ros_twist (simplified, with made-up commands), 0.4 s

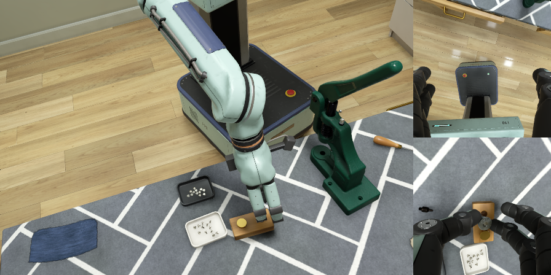R 759 -520 72, 22 2 -98, 89 -42 19, 20, tips 0 -13 173, 15 39 178, -15 22 178. L 525 -86 380, 0 0 -100, 0 -100 0, 152, tips 0 92 177, 15 -91 178, -15 -91 178. Camera 1073 -784 811, -56 28 -78, 57 81 -11

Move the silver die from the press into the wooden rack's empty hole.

right_twist: {linear: {x: 0.022, y: -0.015, z: -0.046}, angular: {x: 0.00, y: 0.00, z: 0.00}}
right_gripper: {position: 0.005}
right_thumb: {thumb_x: 0.000, thumb_y: 0.000, thumb_z: 0.000}
right_index: {index_x: 0.000, index_y: 0.000, index_z: 0.000}
right_middle: {middle_x: 0.000, middle_y: 0.000, middle_z: 0.000}
left_twist: {linear: {x: 0.000, y: 0.000, z: 0.000}, angular: {x: 0.00, y: 0.00, z: 0.00}}
left_gripper: {position: 0.152}
left_thumb: {thumb_x: 0.000, thumb_y: 0.000, thumb_z: 0.000}
left_index: {index_x: 0.000, index_y: 0.000, index_z: 0.000}
left_middle: {middle_x: 0.000, middle_y: 0.000, middle_z: 0.000}
